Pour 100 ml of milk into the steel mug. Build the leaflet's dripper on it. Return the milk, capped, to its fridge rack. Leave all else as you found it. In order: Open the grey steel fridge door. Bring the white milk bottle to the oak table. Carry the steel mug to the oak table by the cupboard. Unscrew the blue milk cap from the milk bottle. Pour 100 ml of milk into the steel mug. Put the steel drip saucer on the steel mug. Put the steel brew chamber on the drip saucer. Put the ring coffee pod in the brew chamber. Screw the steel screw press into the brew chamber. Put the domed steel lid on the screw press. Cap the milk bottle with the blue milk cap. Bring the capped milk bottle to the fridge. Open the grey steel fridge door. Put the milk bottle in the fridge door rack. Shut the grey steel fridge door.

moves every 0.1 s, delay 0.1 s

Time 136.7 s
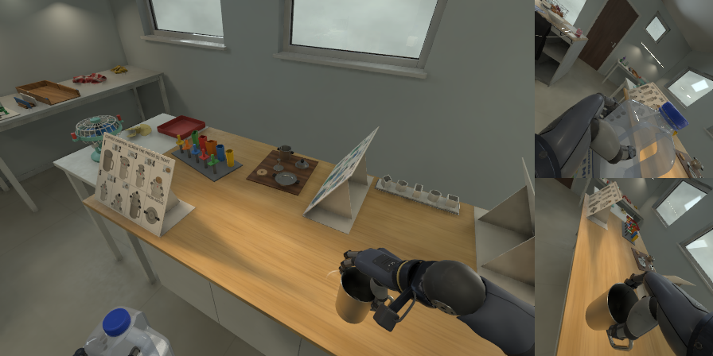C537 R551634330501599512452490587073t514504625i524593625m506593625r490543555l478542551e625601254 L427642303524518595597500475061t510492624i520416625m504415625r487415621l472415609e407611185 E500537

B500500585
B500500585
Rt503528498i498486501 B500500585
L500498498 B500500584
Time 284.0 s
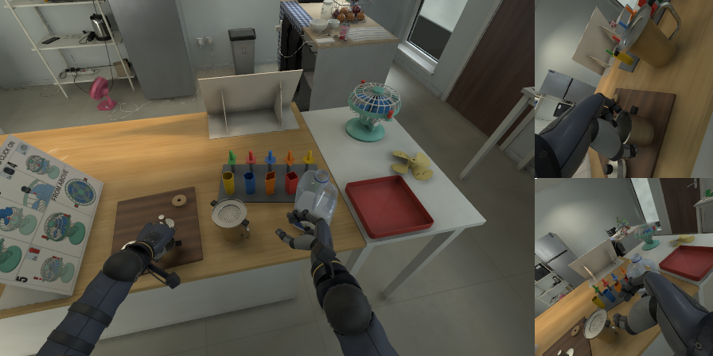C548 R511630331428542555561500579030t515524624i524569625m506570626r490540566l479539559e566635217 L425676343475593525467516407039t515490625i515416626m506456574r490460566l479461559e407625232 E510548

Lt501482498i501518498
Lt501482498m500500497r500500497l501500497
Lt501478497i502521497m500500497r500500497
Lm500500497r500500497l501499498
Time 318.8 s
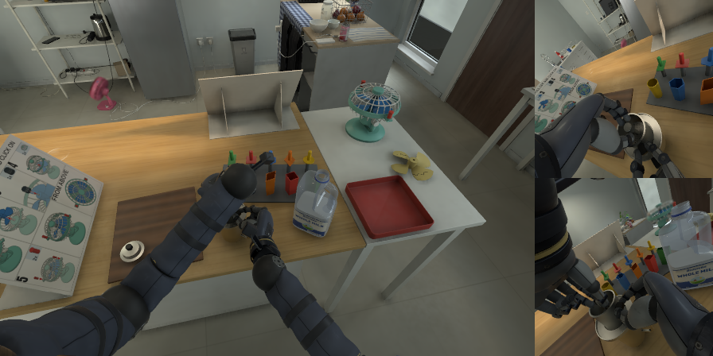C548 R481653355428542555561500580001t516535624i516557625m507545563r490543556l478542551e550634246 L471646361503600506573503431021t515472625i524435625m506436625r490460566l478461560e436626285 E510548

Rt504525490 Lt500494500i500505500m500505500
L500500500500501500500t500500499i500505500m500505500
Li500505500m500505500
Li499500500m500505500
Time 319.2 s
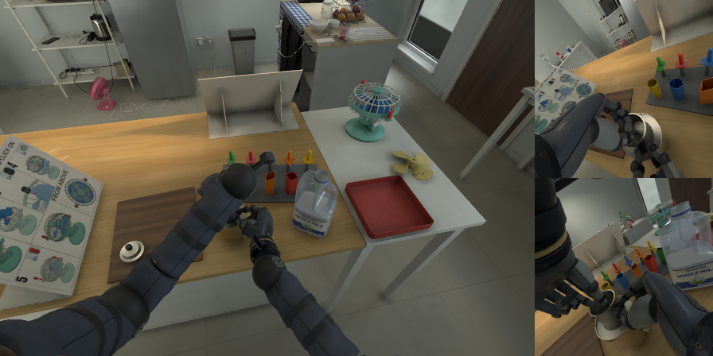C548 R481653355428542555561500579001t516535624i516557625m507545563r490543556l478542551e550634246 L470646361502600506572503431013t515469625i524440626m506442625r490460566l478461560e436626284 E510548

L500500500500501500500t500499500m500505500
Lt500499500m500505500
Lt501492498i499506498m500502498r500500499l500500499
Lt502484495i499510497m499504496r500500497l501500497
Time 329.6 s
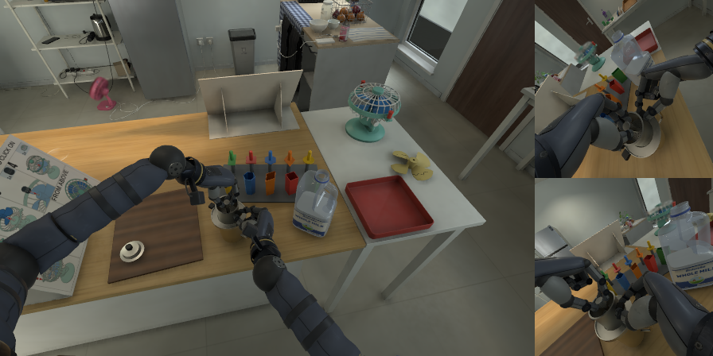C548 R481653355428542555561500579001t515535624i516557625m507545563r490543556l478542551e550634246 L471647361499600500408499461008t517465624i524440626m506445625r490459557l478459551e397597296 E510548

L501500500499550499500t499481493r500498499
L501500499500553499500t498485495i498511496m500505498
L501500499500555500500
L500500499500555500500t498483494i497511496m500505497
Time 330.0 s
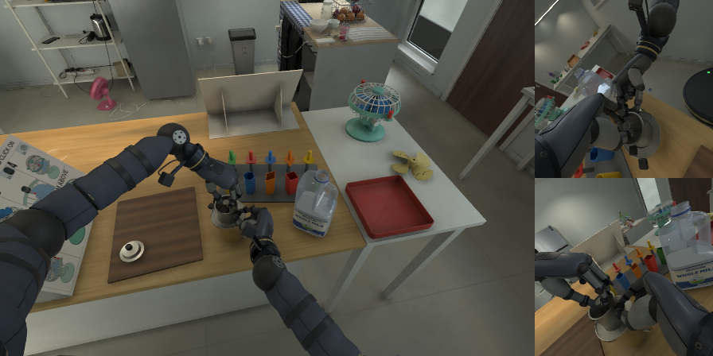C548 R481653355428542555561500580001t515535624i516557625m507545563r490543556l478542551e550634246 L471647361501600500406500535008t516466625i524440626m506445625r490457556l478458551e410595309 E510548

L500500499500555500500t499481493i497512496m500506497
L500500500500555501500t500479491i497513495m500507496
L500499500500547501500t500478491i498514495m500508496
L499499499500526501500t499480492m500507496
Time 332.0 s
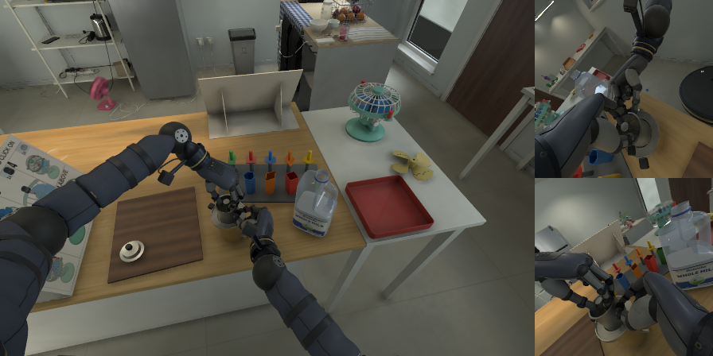C548 R481653355428542555561500580001t515535624i516557625m507545563r490543556l478542551e550634246 L471647361498600500400498500021t515471625i524434626m506434625r490460563l479461558e399596300 E510548

L502499499501447499500r500500502e490526466
L502498499501447499500r500500502e508542464
L501498500501445499500r500500502e520543468
L500499501501444500500
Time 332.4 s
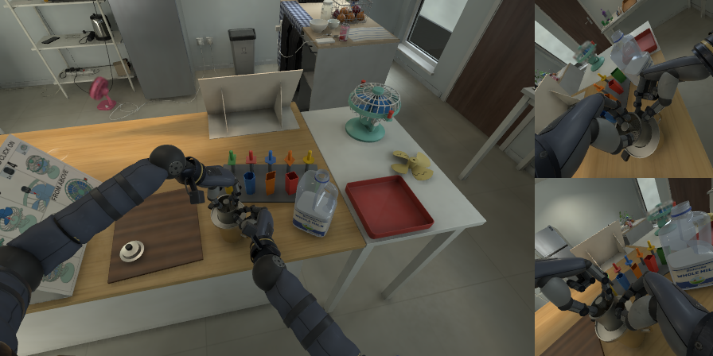C548 R481653355428542555561500580001t515535624i516557625m507545563r490543556l478542551e550634246 L471647361500600499428499430022t515472625i524434626m506434625r490460565l478461559e401610286 E510548

L501499501501444501500
L501499501501444500500
L501498501501444500500
L501498500501444501500
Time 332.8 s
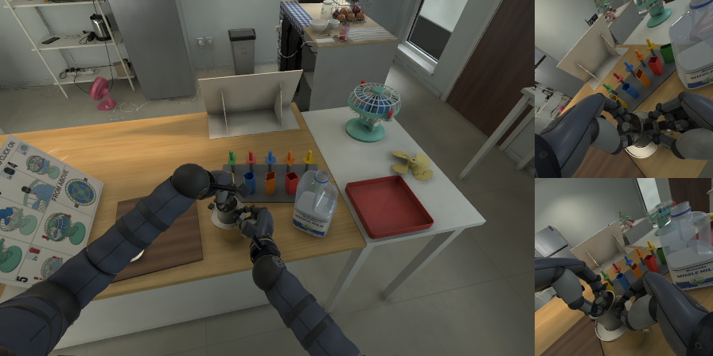C548 R481653355428542555561500579001t515535624i516557625m507545563r490543556l478542551e550634246 L471647361501600499502499400022t515472625i524434626m506434625r490460566l479461559e417622283 E510548

L501499500501444501500
L502499500500449501500e550504514
L502499500500469501500
hold
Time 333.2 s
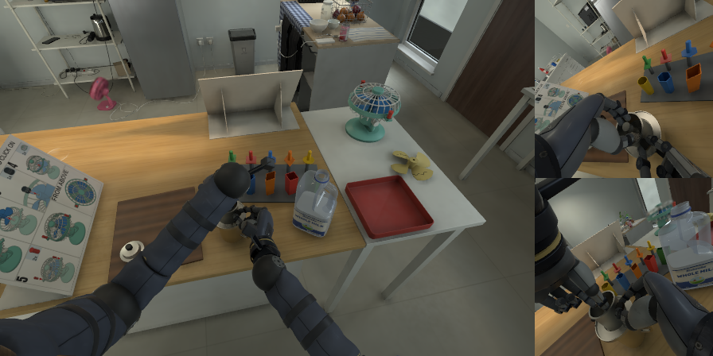C548 R481653355428542555561500579001t515535624i516557625m507545563r490543556l478542551e550634246 L471647361501600500569499428022t515472625i524434626m506435625r490460566l479461559e436625287 E510548

L499499500500498501500
L499499499500499500500
hold
Lt500494500i499507500m500505500
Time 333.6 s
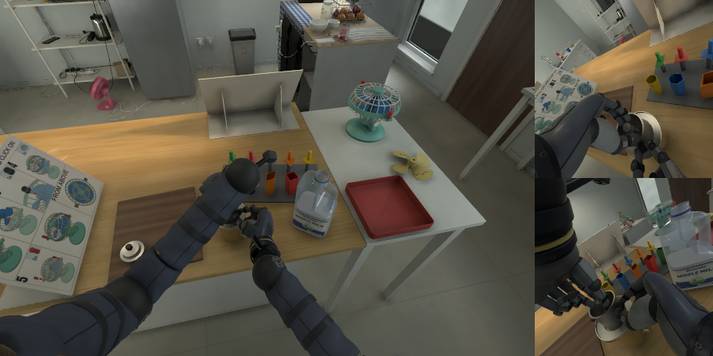C548 R481653355428542555561500579001t515535624i516557625m507545563r490543556l478542551e550634246 L471647361500600500573500431022t515472625i524434626m506435625r490460566l479461559e437625288 E510548

hold
L500500500500501500500t500494500i500507499m500505500
Lt500499500m500505500
Li500502499m500505500
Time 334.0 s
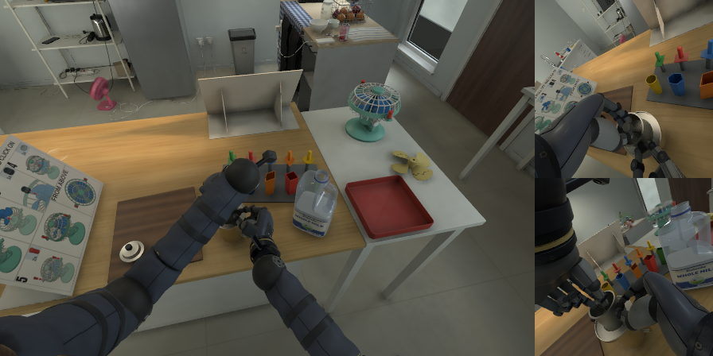C548 R481653355428542555561500579001t515535624i516557625m507545563r490543556l478542551e550634246 L471647361500600500572500431013t515468625i524440626m506440625r490460566l479461559e437625287 E510548

L500500500500501500500m500505500
Lt501495499i499502500m500501500
Lt501486496i499506498m500504497r500500498l500500499
Lt502480493i498509497m499506496r500500497l501500497
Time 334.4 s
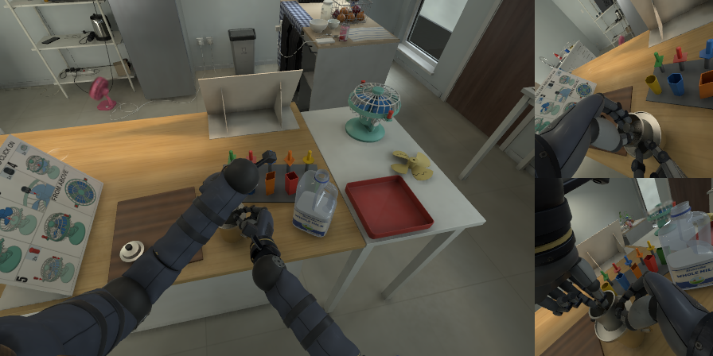C548 R481653355428542555561500579001t515535624i516557625m507545563r490543556l478542551e550634246 L471647361500600500571500430011t515468625i524440626m506443626r490460566l479461559e436625287 E510548

L500500500500501500500t502482494i498509497m499507496r500500497
L500499500500506500500i498510497r500500497l501500497
L500500500500525500500t502483494r500500497
L499500500500544500500i498511496r500500497l500500498e451494492
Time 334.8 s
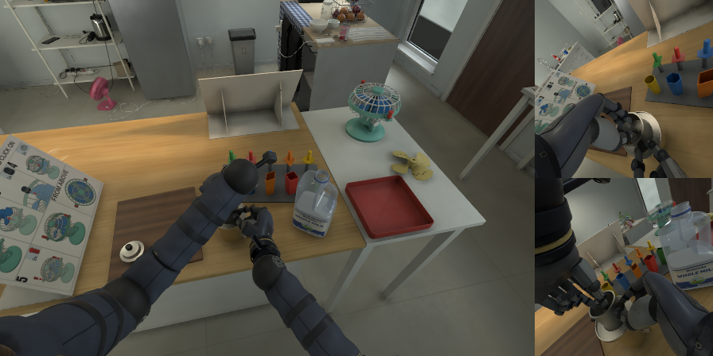C548 R481653355428542555561500579001t516535624i516557625m507545563r490543556l478542551e550634246 L471647361500600500565500424008t515466624i524440626m506444624r490460562l479460556e432625286 E510548

L499500500500554500500t501481493i498512495m500506497r500500497l500500498
L499500500500556499500t501479492i497514495m500507497l500500498
L500500499500556499500t501478492i497515495m500508497r500499497l500499498
L501500499500555499500l500499498
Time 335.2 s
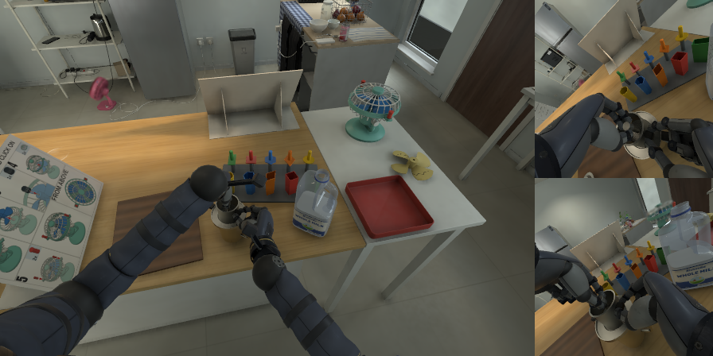C548 R481653355428542555561500579001t516535624i516557625m507545563r490543556l478542551e550634246 L471647361499600499494499400007t516465624i524440626m506445624r490460559l479460553e410618284 E510548

L501500499500554499500i497515494
L500500499500553499500t500478491r499499499l500499499
L500500499500552499500e484471520
L501500499499551499500e493470527
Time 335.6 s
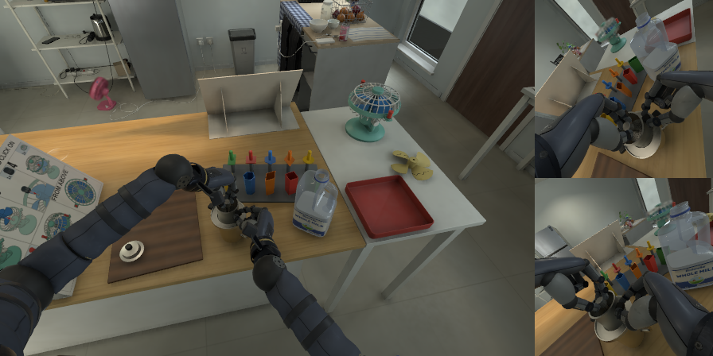C548 R481653355428542555561500579001t515535624i516557625m507545563r490543556l478542551e550634246 L471647361499600500425499434007t516465624i524440626m506445625r490459557l478459552e398605290 E510548

L501500500499552499500m500507496r500498499e504473531
L500500500499554499500
L500499499499555499500
L501499499500555499500t499483494i498512496m500505498
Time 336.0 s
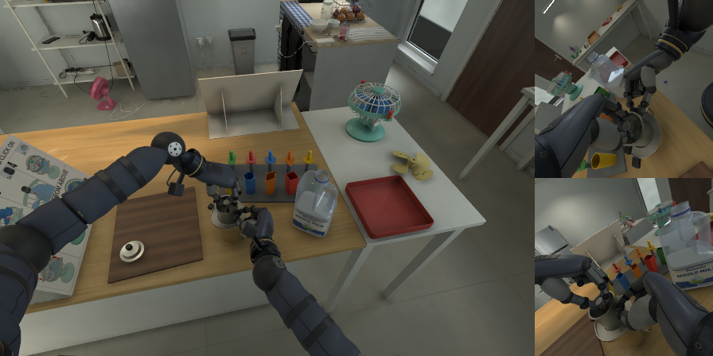C548 R481653355428542555561500580001t515535624i516557625m507545563r490543556l478542551e550634246 L471647361500600500400500506007t516465624i524440626m506445624r490457556l478459551e405598303 E510548

L501499499500555500500t498485495m500504499
L500499499500555501500
L500500500500555501500t499482494m500505498
L500500500500554501500t500484495i498511496m500504498
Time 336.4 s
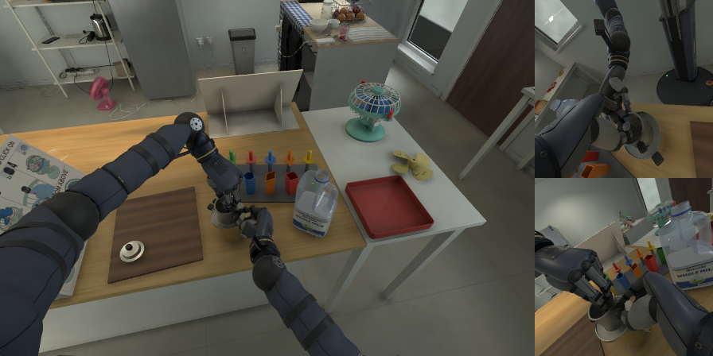C548 R481653355428542555560500580001t515535624i516557625m507545563r490543556l478542551e550634246 L471647361501600500435500576008t514466624i524441626m506445625r490457556l478459551e423592316 E510548

L500499500500537501500
L499499500500515500500
hold
Lt501482493i497512496m500506497
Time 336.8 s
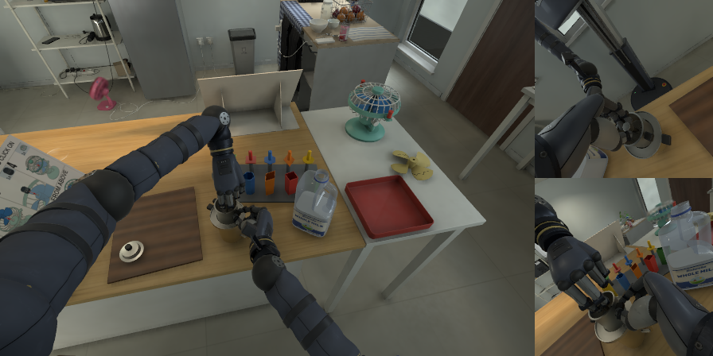C548 R480653355428542555561500580001t515535624i516557625m507545563r490543556l478542551e549634246 L471647361501600500474500596008t514466625i525441626m506444625r490457556l478459551e430589319 E510548

Lt501483494i497510496m500505497
Lt500493498i499504499m500502499
L501499500500499501500t500501500i500499500m500499500
Lt500502500i500498500m500498500
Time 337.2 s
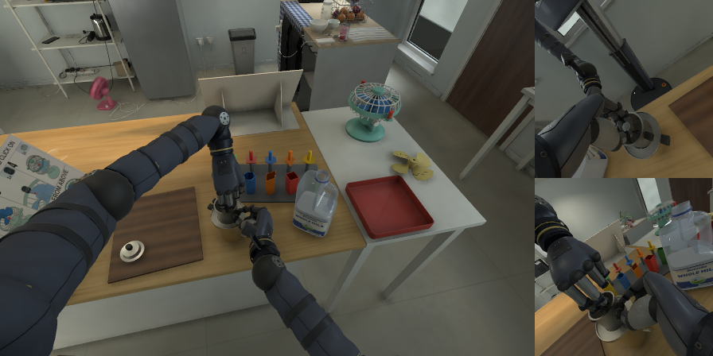C548 R480653355428542555561500580001t515535624i516557625m507545563r490543556l478542551e550634246 L471647361501600500474500596009t514466625i525440626m506444625r490457556l478459551e431589319 E510548

L499500499500498500500t500503500i500497500m500497500
L499500499500481500500t500504500i500496500m500496500e483503495
Rt504524491i505475489 L499500500500459500500t501505500i500496500m500493500r500501504l500501502
L499500500500448500500m501492500l501502505
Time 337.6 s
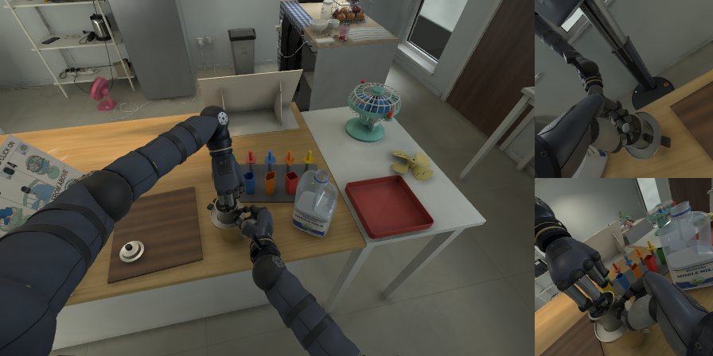C548 R481653355428542555561500579001t515535624i516557625m507545563r490543556l478542551e550634246 L471647361500600500455500589017t514470625i525436626m505439625r490457556l478459551e424591317 E510548

L499500500500445500500t501501500i499499500m501495501r500502507l500501504
L500499500501444499500m501499501
L501499500501444499500m500501500r500500503l500500502
L501499499500445499500t501500500r500500502e460506466
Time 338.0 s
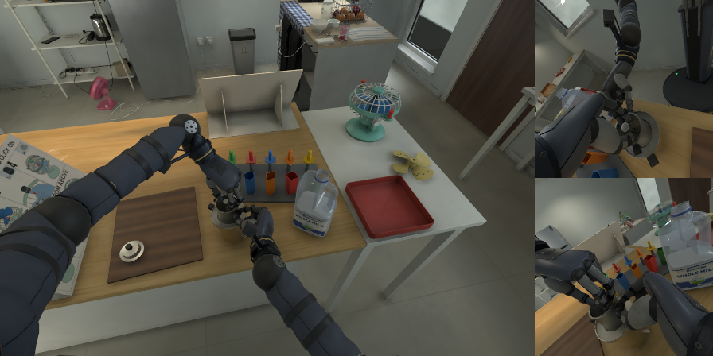C548 R481653355428542555561500579001t515535624i516557626m507545563r490543556l478542551e550634246 L471647361499600500405499530023t514472625i524435626m507434626r490459563l478460556e406597304 E510548

L501499499500446499500r500500502
L502499499501447499500l500500502e482519466
L502499499501447499500e501537464
L501499500501447499500e511537468
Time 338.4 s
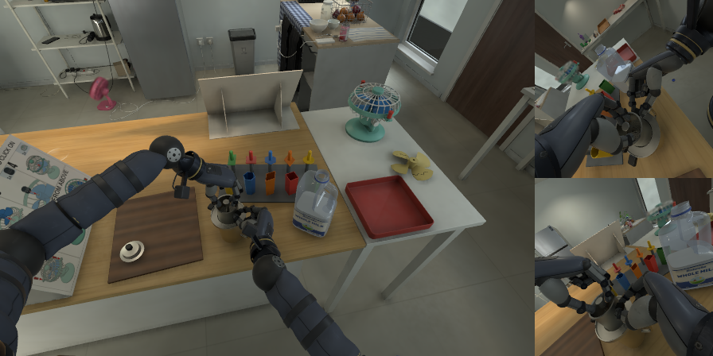C548 R481653355428542555561500579001t515535624i516557626m507545563r490543556l478542551e550634246 L471647361499600499411499454022t515472625i524435626m506434625r490459565l478460558e399605290 E510548

L501499501501447500500
L501499500501446500500l501501501
L501499500501445500500r500501501
L501499500501444500500
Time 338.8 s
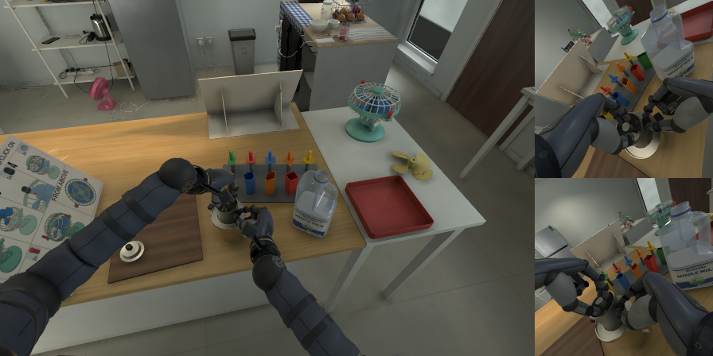C548 R481653355428542555561500579001t515535624i516557626m507545563r490543556l478542551e550634246 L471647361500600499470500405022t515472625i524435626m506434625r490459566l479461559e409618283 E510548

L501499501500444501500
L501499501500444501500
L502499500500444501500
L501499499500456501500
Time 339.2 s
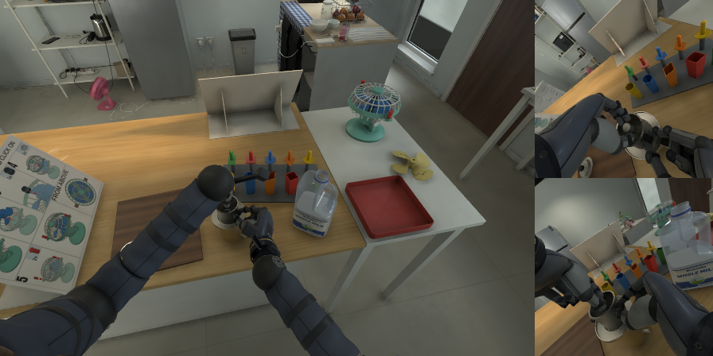C548 R481653355428542555561500579001t515535624i516557626m507545563r490543556l478542551e550634246 L471647361501600500549499413022t515472625i524435626m506435625r490460566l479461560e432625285 E510548

L501499499500478501500
hold
hold
hold
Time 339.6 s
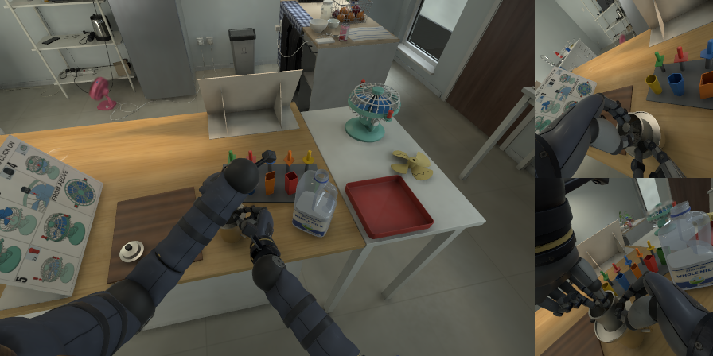C548 R481653355428542555561500579001t515535624i516557626m507545563r490543556l478542551e550634246 L471647361500600500572499431022t515472625i524435626m506435625r490460566l479461560e438626286 E510548

hold
Lt500495500i500506499m500504500
Li500507499m500505500
L500500500500501500500t500495500i500506500m500505500
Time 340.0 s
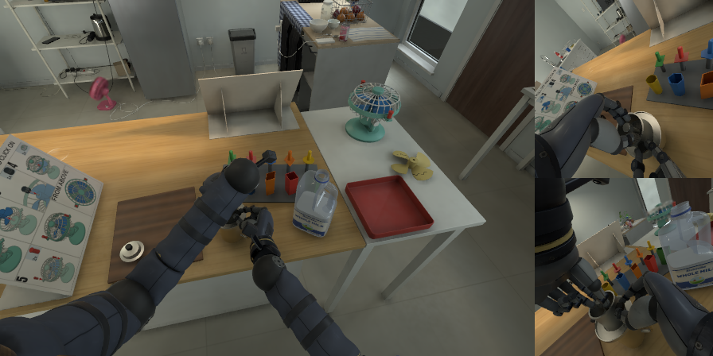C548 R481653355428542555561500579001t515535624i516557626m507545563r490543556l478542551e550634246 L471647361500600500572500431017t515470625i524438625m506437625r490460566l479461560e438626286 E510548

Lt500499500i500504500m500505500
Li500499500m500505500
L500500500500501500500m500505500
Lt500495498i499504499m500501499
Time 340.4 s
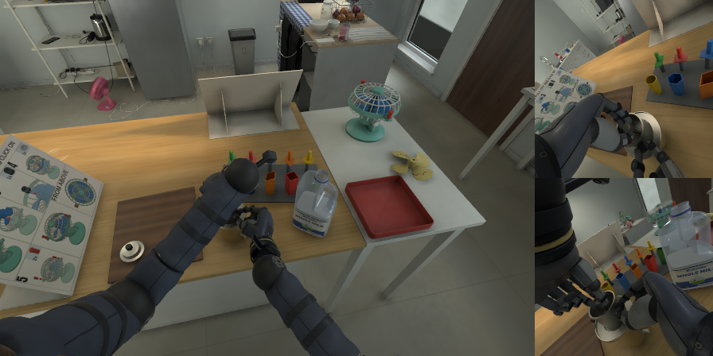C548 R481653355428542555561500579001t515535624i516557626m507545563r490543556l478542551e550634246 L471647361500600500572500430013t515469625i524440626m506442626r490460566l479461560e438626287 E510548

Lt501487496i499508498m500504497r500500498l500499498
Lr500500497l501500497
L500499500500505500500t501486496m500505498r500500497l501500497
L500500500500523500500t501484495i498508497m499506497r500500497l501500497e473499496
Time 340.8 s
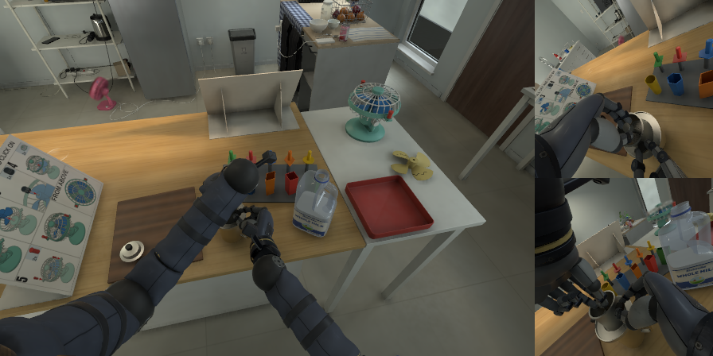C548 R481653355428542555561500579001t515535624i516557626m507545563r490543556l478542551e550634246 L471647361500600500571500429010t515467624i525441625m507443625r490460564l479461558e437626286 E510548

L500500500500543500500t501484495i498509497r500500497
L499500499500553500500t501483494i498510497m499507497r500500497l500500498
L499500499500555499500t500481493i497511496m500507497r500500497l500500498
L500500499500556499500t500479492i497513495m500508496l500500498e446476497
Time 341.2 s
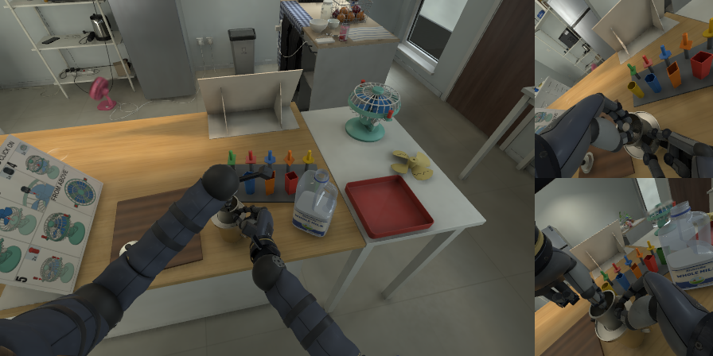C548 R481653355428542555561500579002t515534624i516557626m507545563r490543556l478542551e550634246 L471647361499600500516500401008t517466624i525441626m506444624r490460561l479461555e417622283 E510548

L501500499500556499500t500479492m500509496r500499497l500499498
L501500499500554499500l500499498
L500500499500553499500
L500500499500553499500t499479492r499499499l500499499
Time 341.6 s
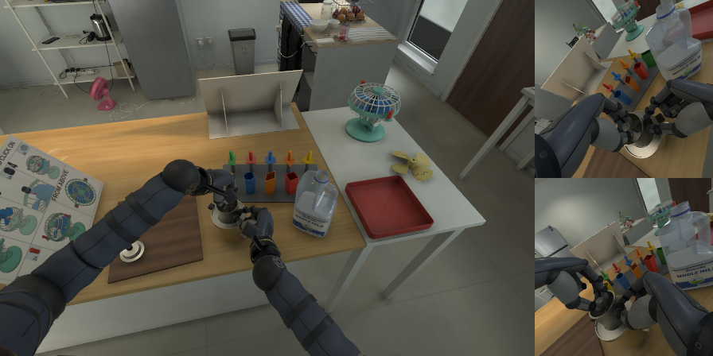C548 R481653355428542555561500579002t515534624i516557626m507545563r490543556l478542551e550634246 L471647361499600500441499420008t517466624i524441626m506444625r490460557l479460552e400610287 E510548

L501500499499553498500e490467528
L501500500499553499500
L500500500499552499500m500508496r500498499l500499499
L500500499499553499500
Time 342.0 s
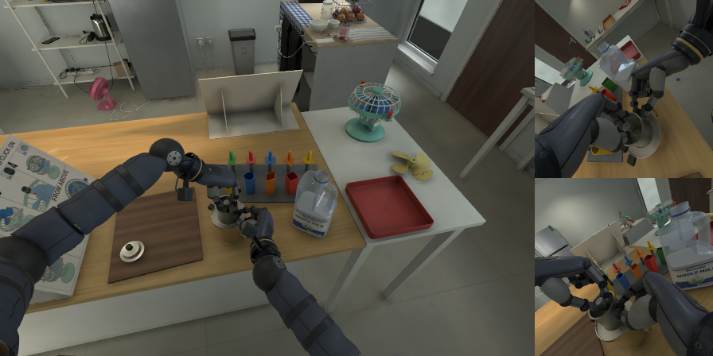C548 R481653355428542555561500580002t515534624i516557626m507545563r490543556l478542551e550634246 L471647361499600500401499484008t516466624i524441626m506444625r490459557l478459551e402600299 E510548

L501499499500554500500t499483494i497511496m500506497
L501499500500555500500t498486496i498510497m500505498
L500499500500556500500t498485495
L500500499500555500500t498482494i498512496m500506497
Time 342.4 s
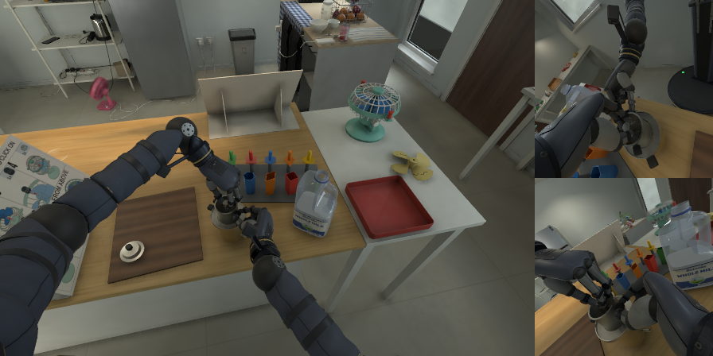C548 R481653355428542555561500580002t515534624i516557626m507545563r490543556l478542551e550634246 L471647361501600500420500560008t516466624i524441626m506444625r490457556l478458550e418595313 E510548

L500500499500554501500t499480492i497512495m500508496
L500499500500539501500t500479492i497512495
L500499500500517501500t500478492
Lt500480492
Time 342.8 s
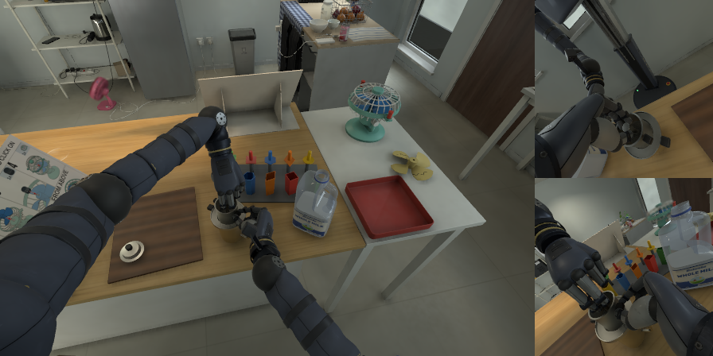C548 R480653355428542555561500580002t515534624i516557626m507545563r490543556l478542551e549634246 L471647361501600500473500596008t515466624i524442626m506443625r490457556l478458550e430590319 E510548

Lt500481493m500507496
L499499500500500500500t500482494i497511496m500507497
Lt500492498i499505499m500503499
Lt500501500i500499500m500499500
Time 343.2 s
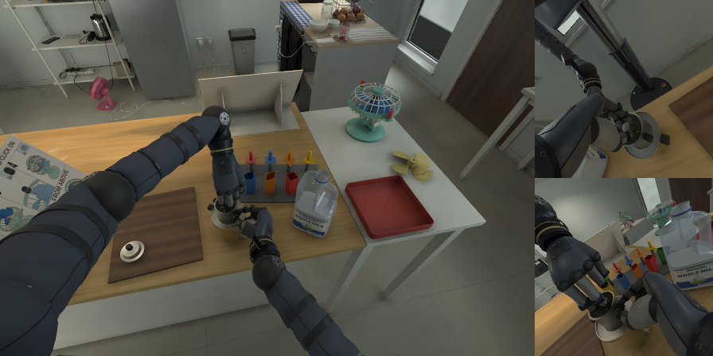C548 R481653355428542555561500580002t515534624i516557626m507545563r490543556l478542551e550634246 L471647361500600500473500596008t515466624i524442626m506443625r490457556l478458550e431590319 E510548

L500500499t500502500i500499500m500498500
L500500499500498500500t500503500i500497500m500497500
L499500500500483500500t500503500i500496500m500496500e485502496
L500500500500462500500t500504500i500494500m500494500r500502502l500501501
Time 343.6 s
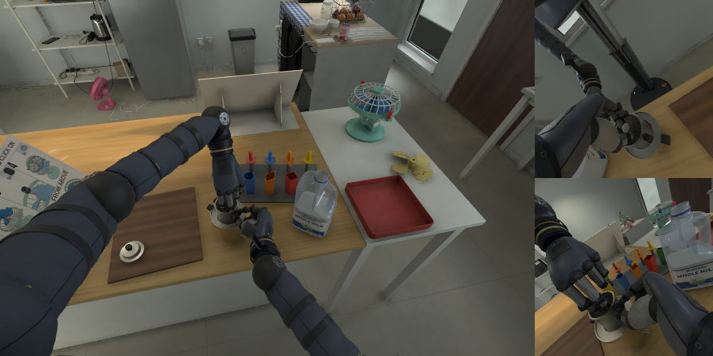C548 R481653355428542555561500579002t515534624i516557626m507545563r490543556l478542551e550634246 L471647361500600500470500595015t515470625i525439626m505440625r490457556l478458550e429590319 E510548

L499500499500449500500t500502500r500503504l501502505
L499500499500445499500i499498500m501497500r500502506l500502504
L499500500500444499500l501501506
L500499500500444499500
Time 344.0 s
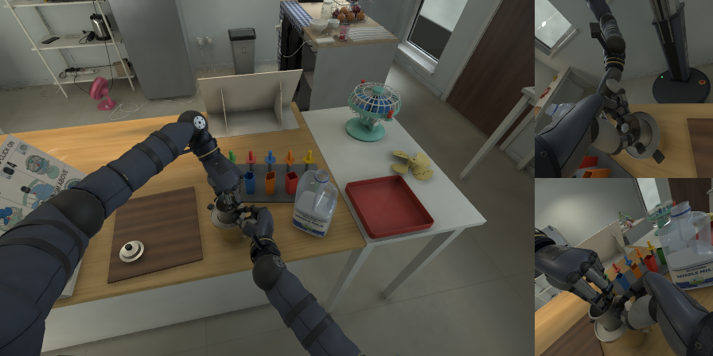C548 R481653355428542555561500579002t515534624i516557626m507545563r490543556l478542551e550634246 L471647361500600500414500550022t515472625i524434626m506435625r490460561l478460555e411597308 E510548

L501499500500445500500r500500502l501501504e460507466
L501499499500446500500r500500502l500500502
L502500499501447499500r500500502l500500501e481518466
L502499499501448499500r500500502e501536463
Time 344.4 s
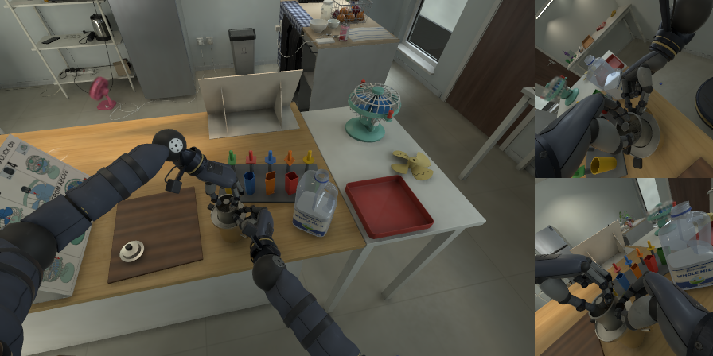C548 R481653355428542555561500580002t515534624i516557626m507545563r490543556l478542551e550634246 L471647361499600499404499473022t515472624i524434626m506435625r490460564l479461559e398602294 E510548

L501500499501447499500e512538467
L500500501501446500500
L500499501501446501500
L501499501501446501500
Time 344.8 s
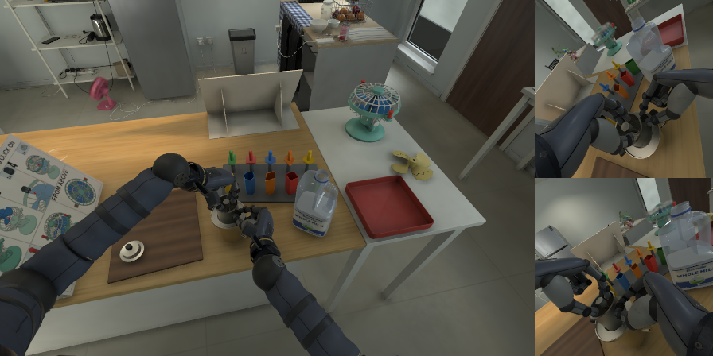C548 R481653355428542555561500579002t515534624i516557626m507545563r490543556l478542551e550634246 L471647361500600499450500413022t515472624i524434626m506435625r490460566l479461559e405615284 E510548

L501499500501445500500
L501500500500444500500
L501499500500444501500
L501499500500444502500
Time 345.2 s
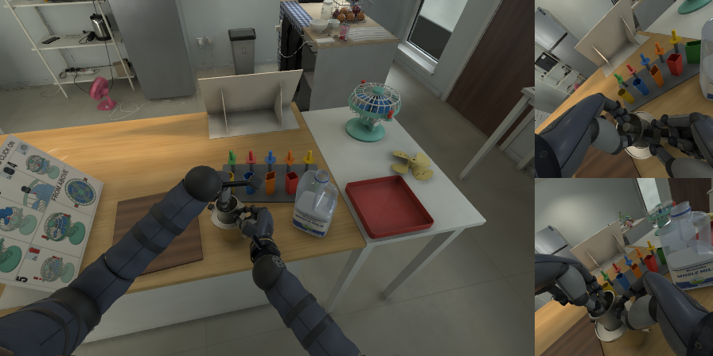C548 R481653355428542555561500579002t515534624i516557626m507545563r490543556l478542551e550634246 L471647361502600500528499404022t515472624i524434626m506435625r490460566l479461559e426625283 E510548

L501499500500454502500e545501514
L501500499500476501500
L500500500500493501500
L499500499
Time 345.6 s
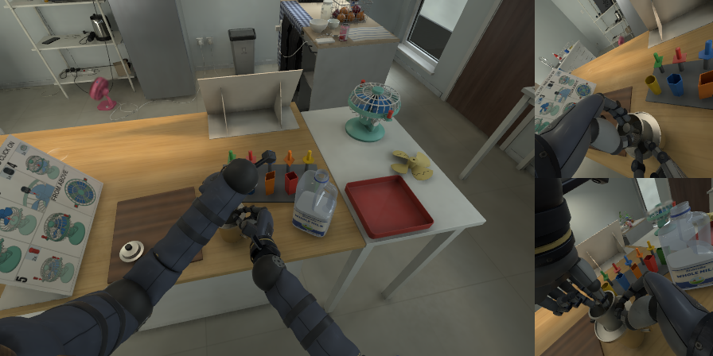C548 R481653355428542555561500579002t515534624i516557626m507545563r490543556l478542551e549634246 L471647361501600500572500431022t515472624i524434626m506435625r490460566l479461559e437625286 E510548

hold
hold
Lt500496500i500505499m500503500
Lt500495500i500507499m500505500
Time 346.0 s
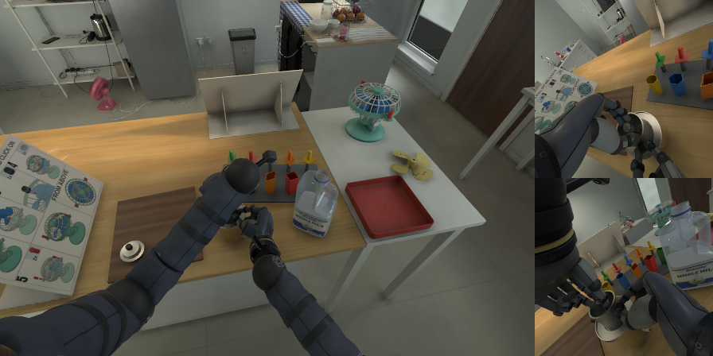C548 R481653355428542555561500579002t515534624i516557626m507545563r490543556l478542551e550634246 L471647361500600500572500431022t515472624i524435626m506435625r490460566l479461559e438625287 E510548

L500500500500501500500t500495500i500506500
Rt505525490 Lt500495500i500504500m500505500
Lt501500500i500499500m500505500
L500500500500501500500m500505500
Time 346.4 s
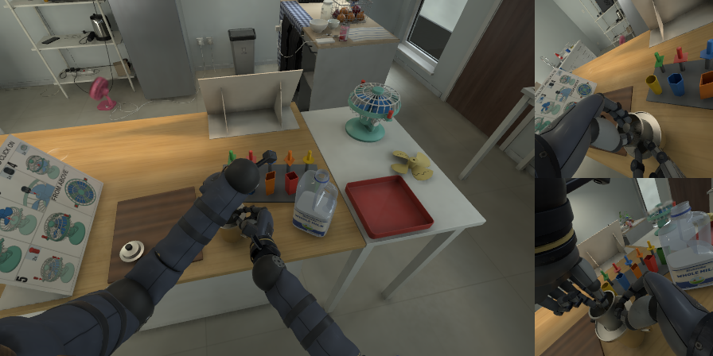C548 R481653355428542555561500579002t515534624i516557626m507545563r490543556l478542551e550634246 L471647361500600500572500430012t514468625i524440626m507441625r490460566l479461559e438625287 E510548

Lt501492498i499505499m500502499
Lt502480493i498510497m499506496r500499498l500500498
Lt501479493i499510497m499506496r500500497l501500497
L500500500500505500500t502478492i498511496m499508496r500500497
